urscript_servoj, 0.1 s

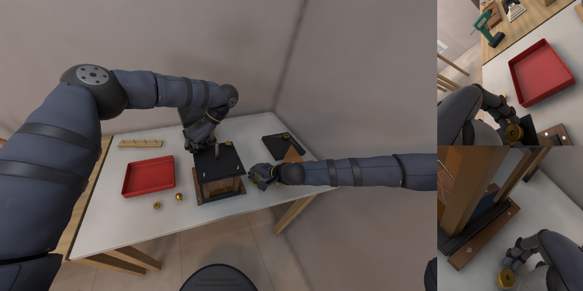R joints 90 53 -124 118 32 -37 72, 479 -164 15, 0 4 -100, 89 45 1, 34, tips 16 23 124, 24 71 125, 7 72 125, -10 40 66, -21 39 59. L joints 108 2 -119 70 112 -108 171, 532 77 181, 0 0 -100, 39 -92 0, 19, tips 13 -30 124, 24 -64 125, 6 -63 124, -10 -43 56, -22 -42 51. Torso joints 695. Base. Head 0 45. Camera 132 0 589, 71 0 -71, 0 -100 0
servoj([1.5748, 0.9178, -2.1610, 2.0608, 0.5554, -0.6537, 1.2511]) # right
rq_move(166) # right
set_thumb([0.016, 0.023, 0.124]) # right
set_index([0.024, 0.071, 0.125]) # right
set_middle([0.007, 0.072, 0.125]) # right
set_ring([-0.010, 0.040, 0.066]) # right
set_little([-0.021, 0.039, 0.059]) # right
servoj([1.8810, 0.0384, -2.0769, 1.2226, 1.9604, -1.8791, 2.9910]) # left
rq_move(205) # left
set_thumb([0.013, -0.030, 0.124]) # left
set_index([0.024, -0.064, 0.125]) # left
set_middle([0.006, -0.063, 0.124]) # left
set_ring([-0.010, -0.043, 0.056]) # left
set_little([-0.022, -0.042, 0.051]) # left
set_torso([0.695])
set_base([0.000, 0.000, 0.0000])
set_head([0.0009, 0.7820])

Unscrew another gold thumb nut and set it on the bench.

servoj([1.5747, 0.9176, -2.1613, 2.0594, 0.5564, -0.6521, 1.2504]) # right
set_thumb([0.015, 0.023, 0.124]) # right
servoj([1.8803, 0.0371, -2.0758, 1.2174, 1.9603, -1.8818, 2.9883]) # left
rq_move(196) # left
set_thumb([0.014, -0.027, 0.124]) # left
set_index([0.024, -0.066, 0.126]) # left
set_middle([0.006, -0.065, 0.124]) # left
set_ring([-0.011, -0.043, 0.056]) # left
set_base([0.000, 0.000, 0.0001])
set_head([0.0016, 0.7830])
